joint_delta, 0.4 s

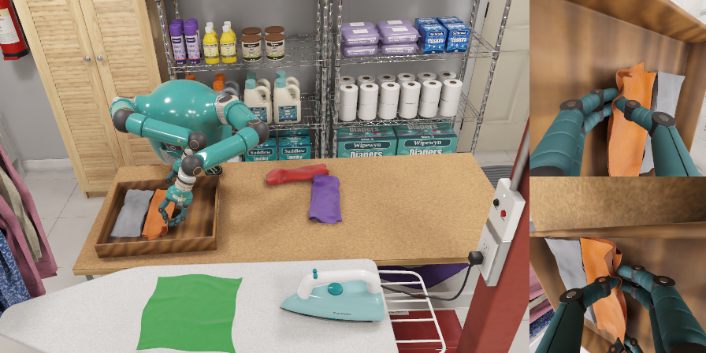R joints 144 14 -95 68 105 -105 -19, 486 65 41, 12 -47 -87, -10 87 -48, 0, tips 0 -5 142, 12 7 145, -12 7 145. L joints 122 60 -81 79 -70 62 -37, 657 84 39, 21 -44 -87, 11 -88 47, 0, tips 0 4 142, 12 -8 145, -12 -8 144. Torso joints 333. Base. Camera 1861 585 1102, -81 -10 -58, -8 99 -5

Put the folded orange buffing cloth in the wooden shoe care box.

R491472494470493495495500t500515492i500488495m500487494 L478519505519500476490500t500486493i500514494m500512495 B500500500
